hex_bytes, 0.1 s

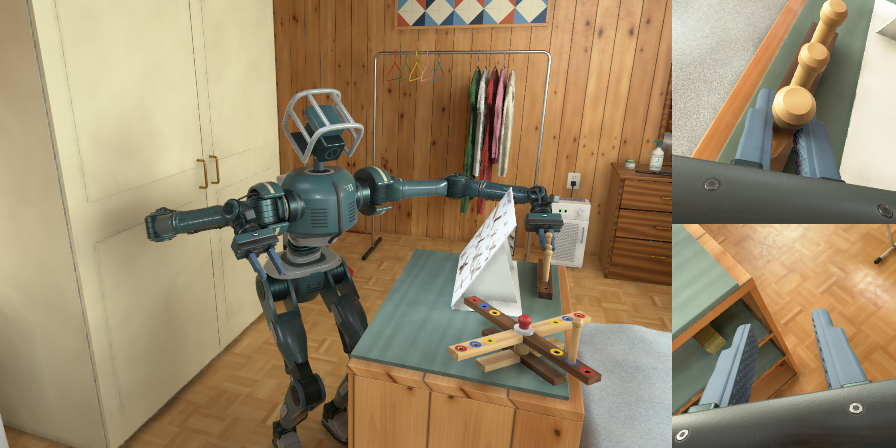R -167 521 1200, 50 58 -65, -79 0 -61, 41. L 677 591 1552, -7 57 -82, -100 0 9, 15. Base. Camera 1544, 0 31 95, 100 1 0

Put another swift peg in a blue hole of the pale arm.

8008008008008008009FE7CC7F575E8328007DDFFF800800800
